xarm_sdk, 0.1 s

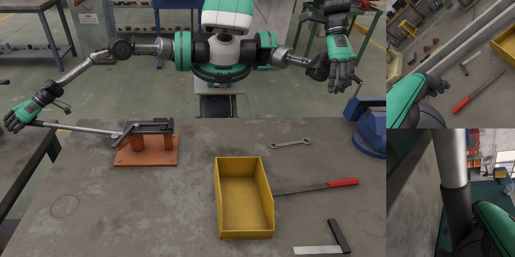R 468 -888 56, 4 -73 -68, 97 -12 19, 21, tips 17 29 124, 21 64 125, 4 65 125, -12 65 122, -27 67 109. L 566 266 326, 1 0 -100, -100 0 -1, 96, tips 15 12 123, 21 -106 124, 4 -106 125, -13 -107 122, -28 -104 102. Camera 1270 -167 707, -77 1 -64, 1 100 0
right.set_servo_cartesian([468.0, -887.8, 55.7, 164.2, 44.9, 71.4])
right.set_gripper_position(183)
right.move_thumb(17.3, 28.8, 124.4)
right.move_index(21.3, 64.1, 125.1)
right.move_middle(4.2, 64.9, 125.3)
right.move_ring(-12.4, 64.9, 121.7)
right.move_little(-27.3, 66.8, 109.2)
left.set_servo_cartesian([566.3, 266.4, 326.4, -179.6, -0.2, -89.7])
left.set_gripper_position(850)
left.move_thumb(15.1, 12.0, 123.1)
left.move_index(21.1, -105.7, 124.2)
left.move_middle(4.0, -106.2, 125.3)
left.move_ring(-12.5, -106.9, 121.5)
left.move_little(-28.1, -104.4, 102.2)

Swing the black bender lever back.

right.set_servo_cartesian([480.8, -884.9, 55.4, 166.1, 45.0, 71.5])
right.set_gripper_position(51)
right.move_thumb(14.7, 52.5, 118.4)
right.move_index(21.4, 64.3, 125.1)
right.move_middle(4.2, 65.1, 125.4)
right.move_little(-27.0, 67.0, 109.2)
left.set_servo_cartesian([566.5, 266.3, 326.2, -179.7, -0.3, -89.7])
